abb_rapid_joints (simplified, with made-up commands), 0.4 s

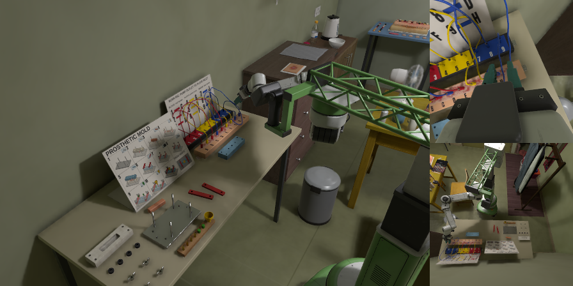R joints 57 101 -110 100 62 -40 56, 1008 -143 154, 64 5 -76, 9 -100 1, 26. Torso joints 366. Base. Camera -298 1078 1086, 64 -51 -57, -63 -78 -1
MoveAbsJ [57.2,100.9,-109.9,100.0,62.5,-39.7,56.1], v10, fine, tool0;
g_MoveTo 26.1;
Set_torso [366.4];
Set_base [0.0,0.0,0.0];

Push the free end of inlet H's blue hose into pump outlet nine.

MoveAbsJ [68.3,104.6,-107.6,115.7,58.7,-41.6,61.4], v200, fine, tool0;
